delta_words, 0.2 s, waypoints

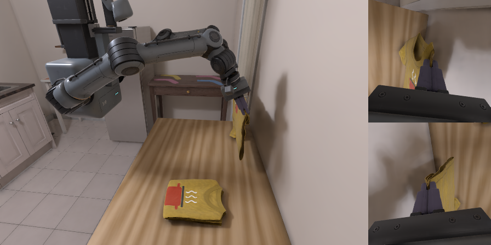R 231 317 683, 47 88 -6, -87 47 11, 5. L 282 316 1068, 47 88 -6, 87 -47 -11, 4. Base. Camera 624, -1 47 88, 100 2 0

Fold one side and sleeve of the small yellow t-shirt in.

R left 22 down 10 away 3 tipright 1 close 5 L left 22 down 10 away 3 tipright 1 close 4
